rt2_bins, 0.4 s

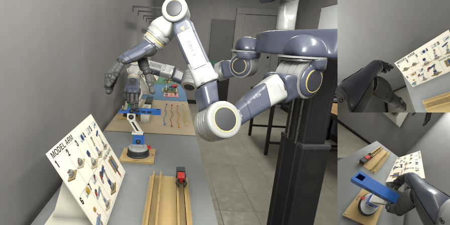R 552 -347 1059, -6 1 -100, 13 99 1, 48, tips 15 15 124, 23 78 126, 6 78 125, -10 41 64, -21 39 59. L 560 194 1244, 0 0 -100, -100 0 0, 96, tips 15 12 123, 21 -106 124, 4 -106 125, -13 -107 122, -28 -104 102. Base. Camera 537 949 1378, -11 -96 -25, -99 10 5

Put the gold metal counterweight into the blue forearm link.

0 133 138 150 127 122 86 127 128 128 128 128 128 128 128 128 128 128 127 129 128 128 128 128 128 128 128 128 128 0 128 128 128 128 128 128 128 128 128 128 128 128 128 128 128 128 128 128
